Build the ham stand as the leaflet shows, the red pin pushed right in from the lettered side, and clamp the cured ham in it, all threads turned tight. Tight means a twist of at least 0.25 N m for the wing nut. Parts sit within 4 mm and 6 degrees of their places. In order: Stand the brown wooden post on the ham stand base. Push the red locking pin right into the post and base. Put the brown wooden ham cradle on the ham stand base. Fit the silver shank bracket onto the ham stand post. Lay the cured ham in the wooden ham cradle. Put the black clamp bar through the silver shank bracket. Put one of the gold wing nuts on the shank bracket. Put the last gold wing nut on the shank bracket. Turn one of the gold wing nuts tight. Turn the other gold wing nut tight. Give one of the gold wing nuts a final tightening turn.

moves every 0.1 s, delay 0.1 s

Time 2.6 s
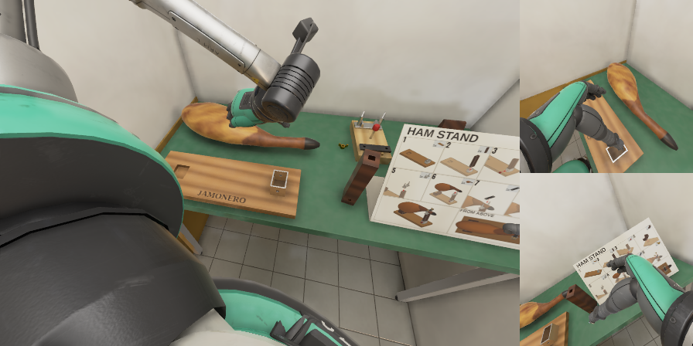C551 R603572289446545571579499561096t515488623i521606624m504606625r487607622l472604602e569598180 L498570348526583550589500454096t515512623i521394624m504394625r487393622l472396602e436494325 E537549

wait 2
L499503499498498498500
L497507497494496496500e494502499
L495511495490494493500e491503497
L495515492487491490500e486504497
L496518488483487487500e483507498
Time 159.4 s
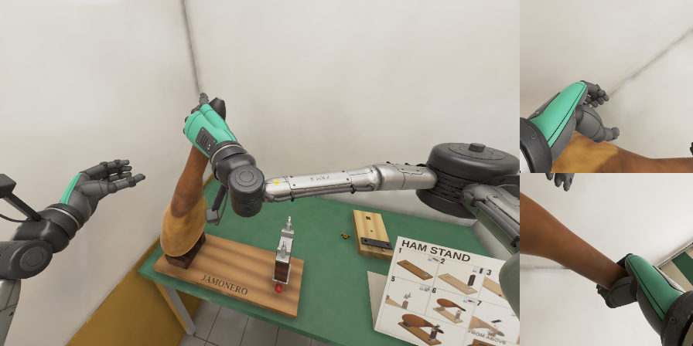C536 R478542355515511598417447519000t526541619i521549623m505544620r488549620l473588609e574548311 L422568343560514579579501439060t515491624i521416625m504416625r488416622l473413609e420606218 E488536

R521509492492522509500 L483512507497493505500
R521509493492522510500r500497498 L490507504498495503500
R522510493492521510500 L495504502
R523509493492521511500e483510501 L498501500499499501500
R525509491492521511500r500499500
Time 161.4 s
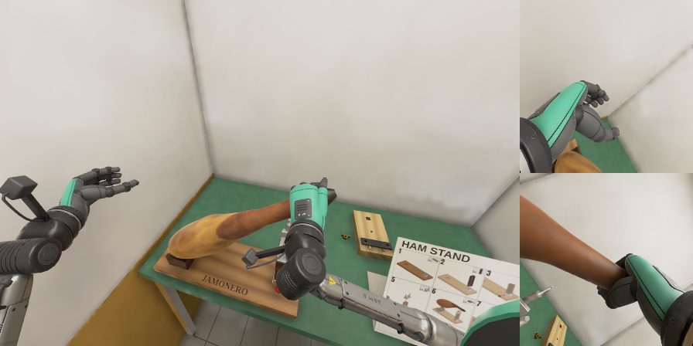C536 R533586338548559566487431571000t524541619i523549623m505544620r488551621l472589609e593594262 L415573346552521583584504446060t515491624i521416625m504416625r488416622l473413609e422607220 E488536

R513522498499504511500
R511522499499504511500
R509522499499504510500
R508522500499505510500
R505520500498505509500i496486493r501496498l500499500
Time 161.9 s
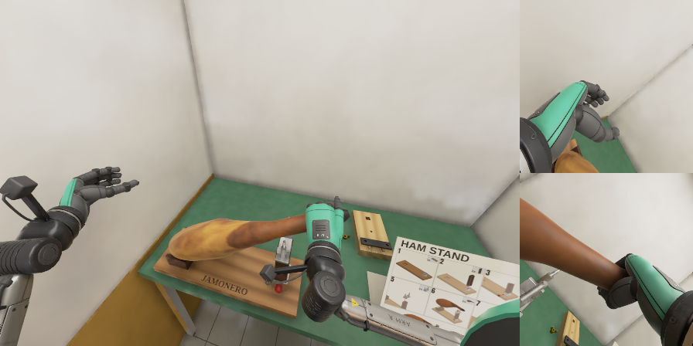C536 R539598336540561569494427568000t523541619i523549623m505544621r488552621l472590609e602589255 L415573346552521583584504446060t515491624i521416625m504416625r488416622l473413609e422607220 E488536

R501515501497505508500
R498509503497505506500t499521491
Rr500498499
hold
R497504503
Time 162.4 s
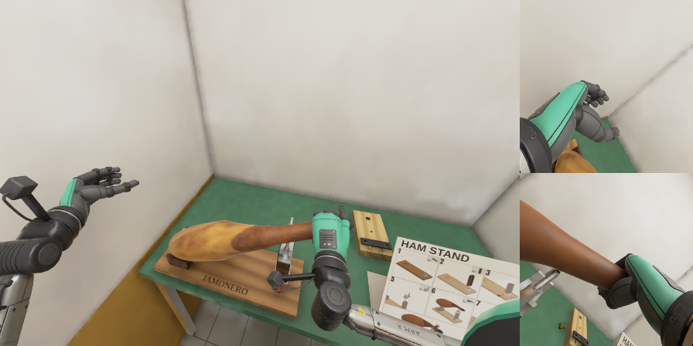C536 R541602336536563569498427568000t523541619i523550624m505544621r488551620l472589609e603588253 L415573346552521583584504446060t515491624i521416625m504416625r488416622l473413609e422607221 E488536

hold
Rt499521491l501499500
Rr500499500 L497501502
Rt500521491
L498500502
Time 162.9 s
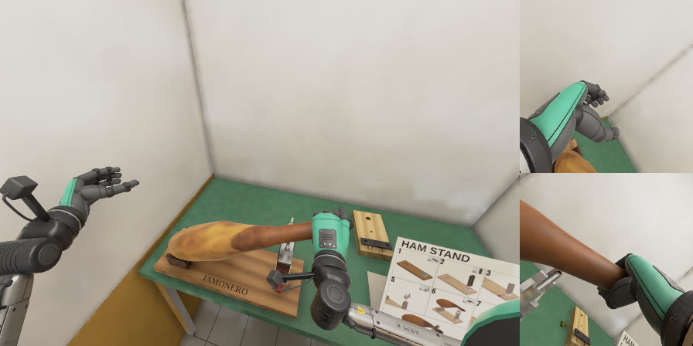C536 R541603336536564568499427569000t523541619i523550624m505544621r488552620l472589609e603588253 L415573346552521583584504446060t515491624i521416625m504416625r488416622l473413609e422607221 E488536

Rr500498499
hold
Lt500501500i500499500m500499500r500499500l500499500
L502502499500501501500t500506500i500493500m500493500r500493500l501497500
Rr500499500 L508503497501503503500t500512500i500488500m500488500r500488500l500493498
Ri497485492 L516506493501505507500t500516500i500484500m500484500r500486499l500490496
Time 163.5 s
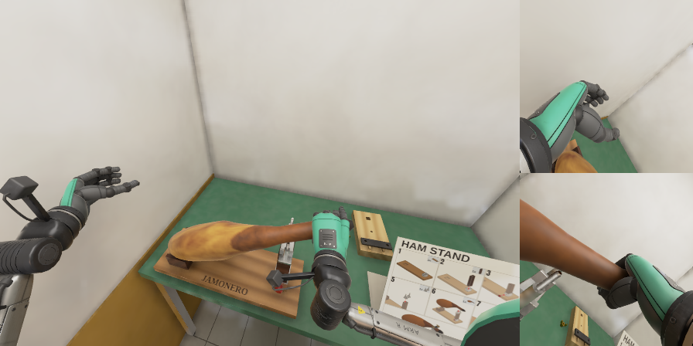C536 R541603336536564568499428569000t523541619i523550623m505544621r488552620l472589609e603588253 L416573346553522582583506445072t515496624i521409625m504409626r488409622l473409609e421606219 E488536

L524508488501508511500t500516499i500485499m500484500r500487500l499487494
L530510485502510514500
Rt501520491 L533510484502511515500i500496499r500493500
Ri501485493 L535510483502511515500
L535510483502512515500l500499499e481489481
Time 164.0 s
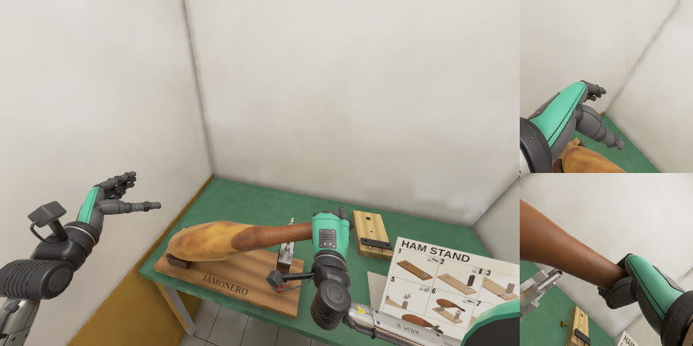C536 R541603336536564568499428569000t523541618i519550623m505544621r488552620l471589609e603588253 L432578338559533574569527433096t515512623i521394624m504394626r488394622l472396603e416604208 E488536

L535511483502512515500e480488484
L535510483501512515500e482488487
L535510483501511515500e485489491
L535510484502511516500e485490493
L535510484502512515500e486491496
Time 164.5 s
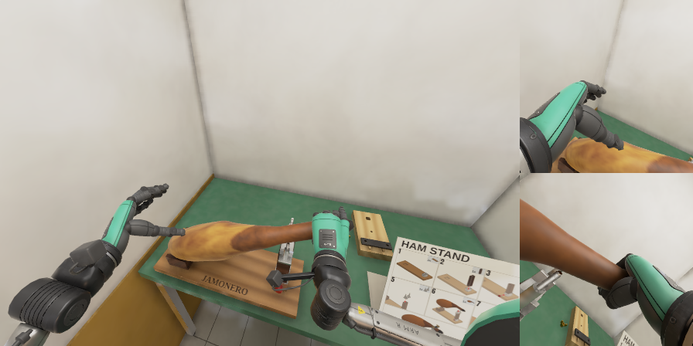C536 R541603336536564568499428569000t523542618i519550623m505544621r488552620l471589609e603588253 L451584328561548563545545423096t515512623i521394624m504394626r488393622l472399604e408599202 E488536

L535510483502512515500e487492499
L536511484502512515500
L538513486501511515500
L538516492501510513500
L537521500501508511500
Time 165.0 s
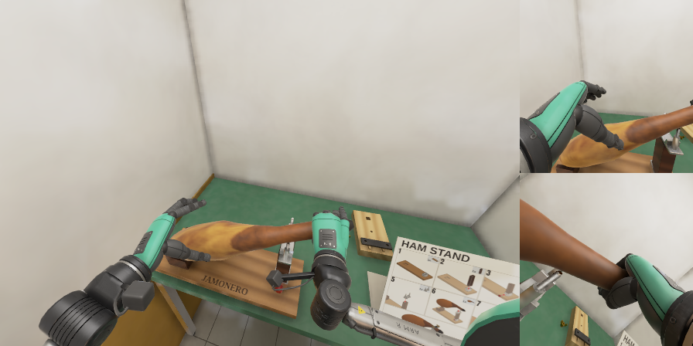C536 R541603336536564568499428569000t523542618i519550623m505544621r488552620l471589609e603588253 L471590320558562553515556418096t515512623i521394624m504394626r488393622l472399604e406597204 E488536

L533526509501505507500
L528527516500503503500
L524526519
Rt502520492i500484492m500499499 L521525520
L519523519500500500500
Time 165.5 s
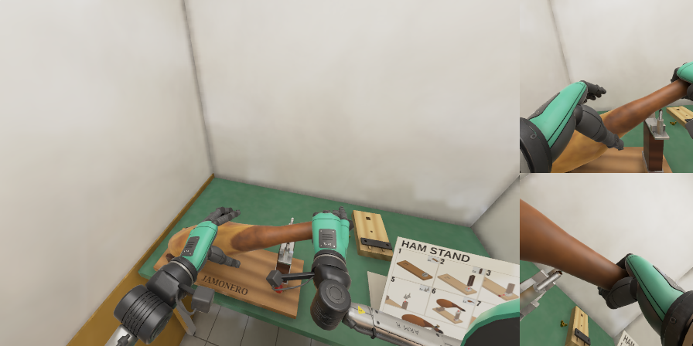C536 R541603336536564568499428569000t523542618i520550623m505544620r488552620l471589609e603588253 L486604327556566550507557418096t515512623i521394624m504394626r488393622l472399604e417604212 E488536

L516520517
Rt501520491i499486493l501500500 L514517514
L512516513
L510514511
L508511510
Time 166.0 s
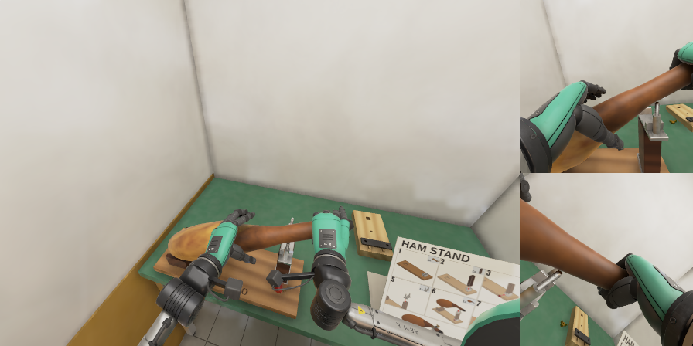C536 R541603336536564568499428569000t523542618i520550623m505544620r488553621l471590609e603588253 L494613334556566550507557418096t515512623i521394624m504394626r488393622l472399604e425608218 E488536

L505507507
hold
hold
L499500500
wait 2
Lt500491501i500503501m500504499r500504500l500504502
Lt500490501i500505501m500505499r500505500l500505503
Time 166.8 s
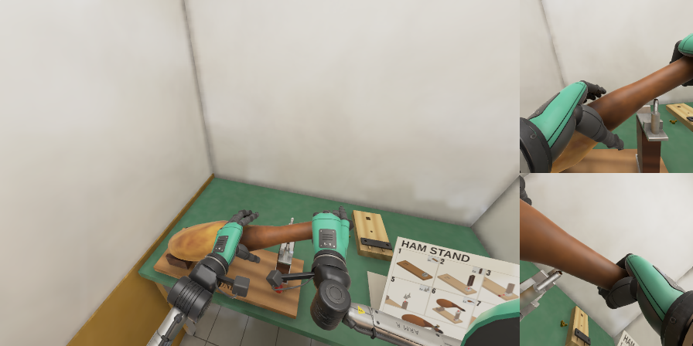C536 R541603336536564568499428569000t523542618i520550623m505544620r488553621l471590609e603588253 L495615335556566550507557418096t515512623i521394624m504394626r488393622l472399604e427608219 E488536

Lm500505500l500505503
Lt500494500i500506500m500506500r500504500l500505502
Lt500493500i500505500m500506500r500504500
Lt500493500i500505500m500505500r500505500l500501500
Lt500493500i500505500m500506500r500505500
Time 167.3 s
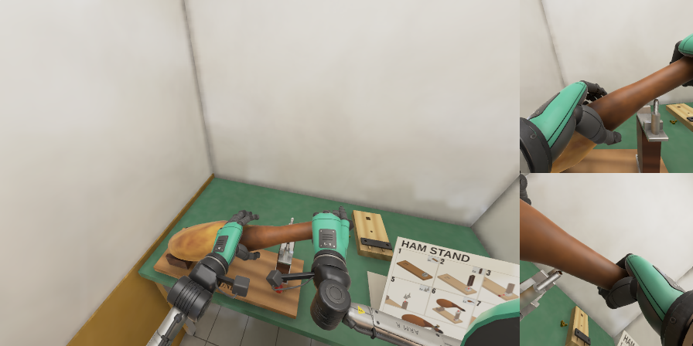C536 R541603336536564568499428569000t523542618i520550623m505544620r488553621l471590609e603588253 L495615335556565550507557418080t515498624i521404625m504403625r488401622l473408608e427608219 E488536

Lt500493500i500505500m500506500r500505500
Rt502519492i499485493m499500501r500499500 Lt500498500i500505500m500505500r500505500
Li500505500m500505500r500505500
Li500505500m500505500r500505500
Ri497488494m500501500r500498499l500499500 Li500505500m500505500r500505500
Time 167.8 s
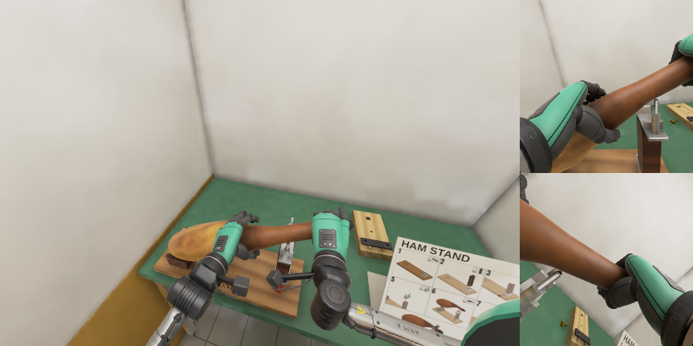C536 R541603336536564568499427569000t524541619i523550624m504545621r488553621l472590609e603588253 L495615335556566550507557418069t515495624i521411625m504411625r488409622l473407608e427608219 E488536

Ri497489495 Li500505500m500505500r500505500
Ri498487494 Li500505500m500505500r499500500
Ri499484492r500499500 Li500505500m500499500
Ri497488494m500499500 Li500505500m500499500
Ri495492497 Lt500495501i500501500m500501500l499502501
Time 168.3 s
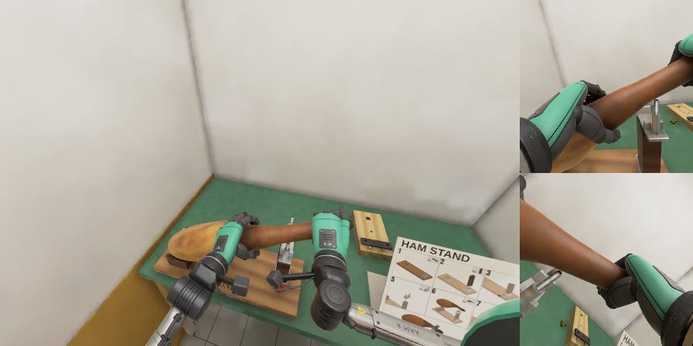C536 R541603336536564568499427569000t525541619i524550624m504545621r487553621l471589609e603588253 L495615335556566550507557418065t515496624i521418625m504414625r487411622l473408608e427608219 E488536

Ri497488495l501500500 Lt501479499i500509499m500506499r500502500
Ri499485493 Lt502464495i499517498m500510499r501504500l500503501
Ri498483492 Lt503457491i499522496m500512498r501506500
Ri499482491l501499500 Lt502459491m500513498
Ri500482491 Lt502459491i499523496m500514498r500507500l500505501
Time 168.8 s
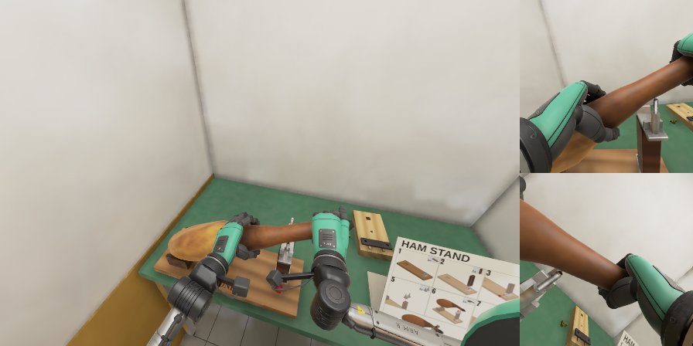C536 R541603336536564568499428569000t524542618i522550624m504545621r487553621l471590609e603588253 L495615335556566550507557418060t516491624i521418625m504415625r488411622l473408608e427608219 E488536

Ri498487493
hold
Ll500504501
Ri497488495
Rm500499499
Ri497487494
Ri499484492 L498499502497501500500
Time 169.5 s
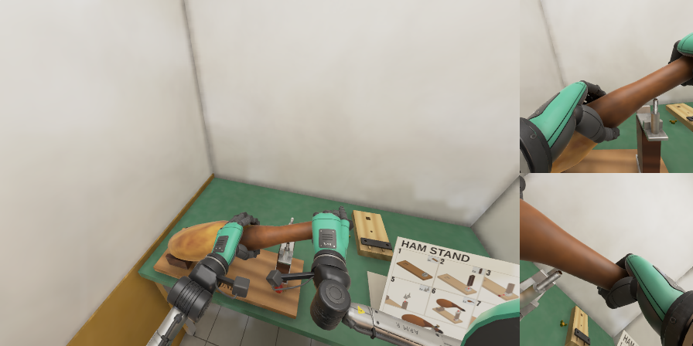C536 R541603336537564568499428569000t523542618i520551624m504545621r487553621l471589609e603588253 L495615335556565550507557418060t515491624i521419625m504415625r487411622l473411609e427608219 E488536

Ri500482490 L498498503494503501500
Ri502481490m500501500 L498497505490505502500
Ri500484491 L498496506487506503500
Ri499486493 L498495506485508504500
L498493506483509504500
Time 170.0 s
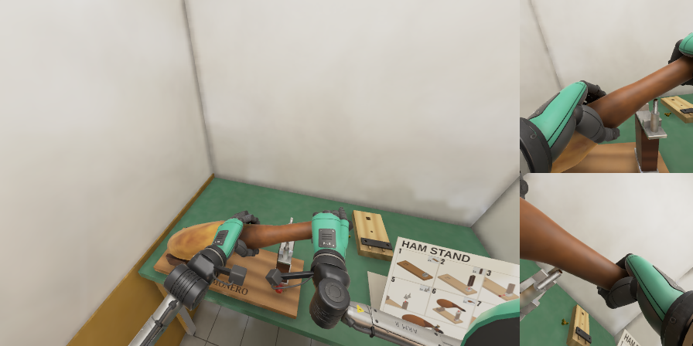C536 R541603336537565566500429570000t525541619i521549623m504545621r487553621l471588610e602589253 L495615336557573538499547412060t515492624i520419625m504416625r487412621l473411609e418605229 E488536

Ri499487494m500499500 L498492506483510504500
Rt500519492i499486494 L499492505483510504500
Ri500484493l501502499 L499491505483509505500
Ri501482491 L499491506482509505500
Ri499484492 L499492506481510505500
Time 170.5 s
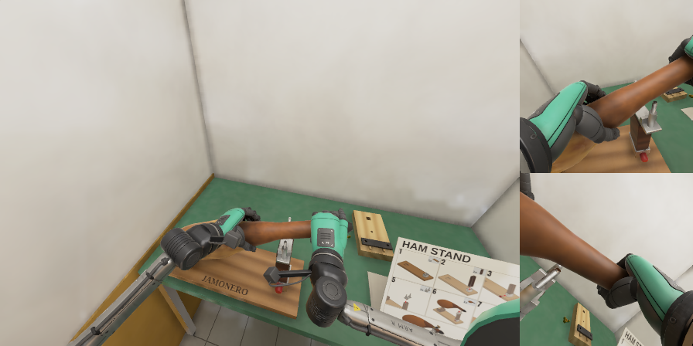C536 R541604336537566565503429571000t525542618i520550624m504545621r488552621l472586610e601590253 L495614338554584511483523404060t514492624i520419625m504416625r487411621l473411609e412597246 E488536

Rt498519492i499485492r501497499l499503499 L499493505481510505500e499478538
Rt493519493l501502499 L499493504481510505500
R500498499500500500500i497486494 L499494503482509505500
R500499498498501501500t495517493i498485493l495503499 L499494502483508505500
R501499497496501501500t497520491i496482492m501496499l494504499 L499495501485507504500
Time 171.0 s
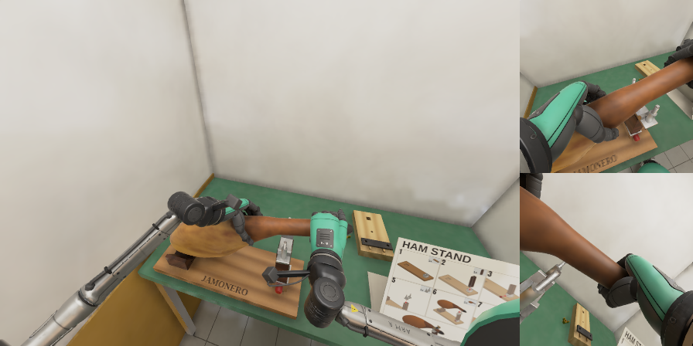C536 R541604335538566565504429570000t524543619i525551624m504545621r489549620l473585610e600591252 L496613340547586482467498405060t514491624i520418625m504415625r487410621l473410608e414588261 E488536

R501499497495502502500i495483493e499500503 L499495500487506503500t506459490i500523496
R501499498495502502500i497480491m500498500l504503499 L498495499490504503500
R501499498495502502500 L498495497
R501499497495502502500i498478489l504502499
Rt499520491i497479490m500501501
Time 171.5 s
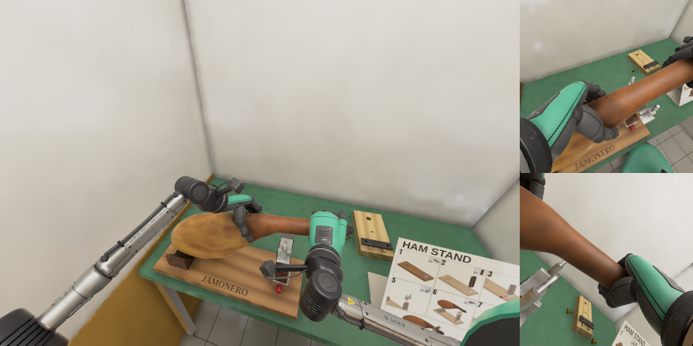C536 R541605334539573556510436576000t523543619i522551625m505542620r489549620l472588610e597593253 L496613340543585470461487409060t514490624i521418625m504414625r488409621l474408608e417586265 E488536

hold
hold
L500499498500500500500t506461491i499525496m500516498r499508500l498507502
Ri497480491
hold
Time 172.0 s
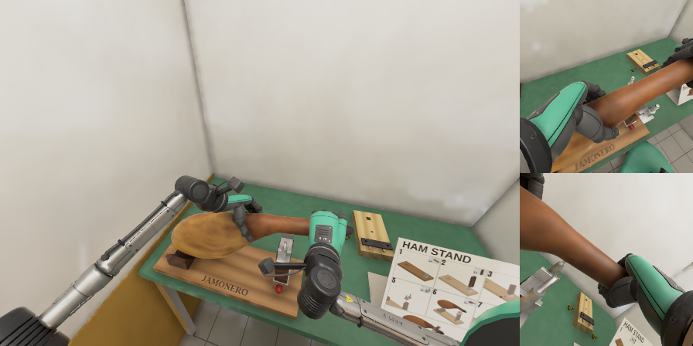C536 R541605334539574555511437577000t523543619i522551625m505543621r489549620l473586610e597593253 L496613341543585470460489409060t515490624i521418625m504414625r487410621l473409608e417586265 E488536

hold
hold
L500499498500500500500
hold
hold
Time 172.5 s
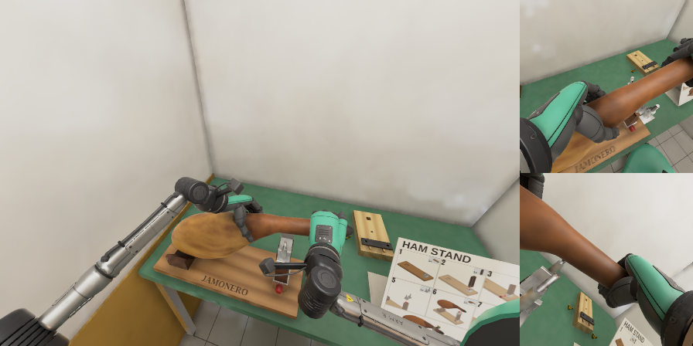C536 R541605334539574555510437577000t523543619i522552625m505543621r489549620l473586610e598593253 L496614341543585471459490409059t516491624i520418625m503415625r487410621l473410608e417586265 E488536

hold
Rt500519491i497480490 L500499499500500500500
Rt500518491i497481490
Rt500519491i497480490 Li500524496r500508500l500504501
Rt500518491i497482491
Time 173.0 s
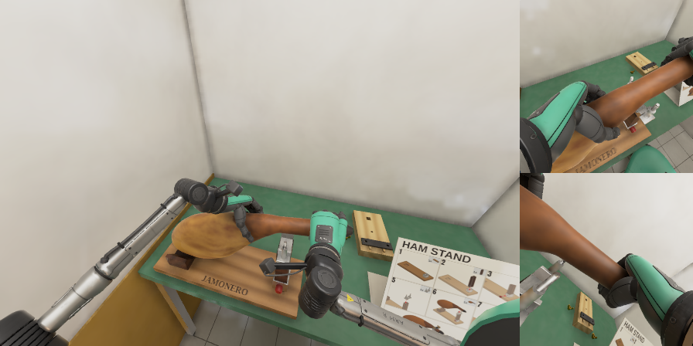C536 R541605335539573556510437577000t523543618i521551624m505543621r489549620l473586610e598593253 L496614341543585471458491410060t517491624i521418625m503415625r486411621l473410609e417586265 E488536

Rt500519492 Lt502471495i500517498m501510498r500505500l500502501
Ri497481491 Lt500491500i500505500m500503500r500501500l500501500
Ri497480490 Lt500501500i500499500m500499500r500499500l499500500
Lt500501500i500499500m500499500r500498500l500499500
Rt497520492m500498499 Lt500501500i500498500m500498500r500498500l500500501
Lt501501500i500498500m500498500r500497500l500498500
Rt499520492m500499499 Lt500506500i500494500m500494500r500494500l500496498
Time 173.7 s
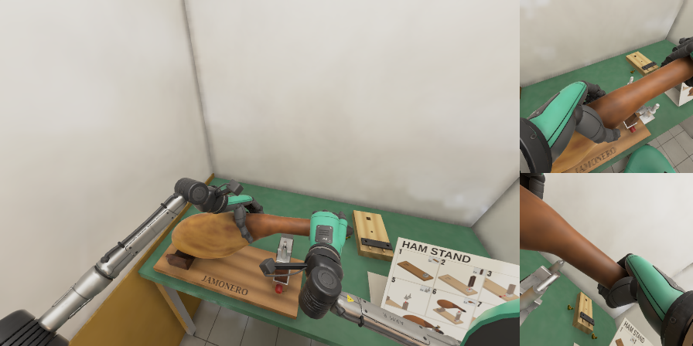C536 R541605335539573556510436577000t523542619i522551624m505542621r489549620l473587610e598593253 L496613341543585471459490409066t516494624i521415625m503412626r486408621l472408608e417586265 E488536

Rm500501500 Lt500510500i500489500m500489500r501491500l500491496
Lt499513500i500486500m500486500r501489500l500491496
Lt499508500m501491500r501493500l500490495
Lm501497500r500496500l499496498
Lr501500500l499500500
